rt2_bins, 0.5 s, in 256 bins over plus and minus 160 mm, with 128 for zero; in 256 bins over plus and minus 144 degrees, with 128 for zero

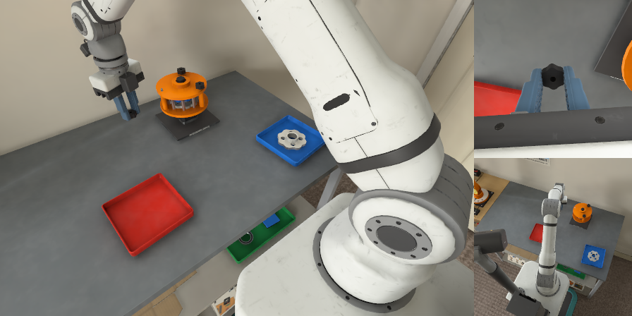R 651 165 141, 0 -1 -100, 40 -92 0, 23. Base. Camera 44 282 541, 55 -43 -72, -61 -80 0

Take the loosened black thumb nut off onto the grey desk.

0 126 133 47 128 128 107 255 128 128 128
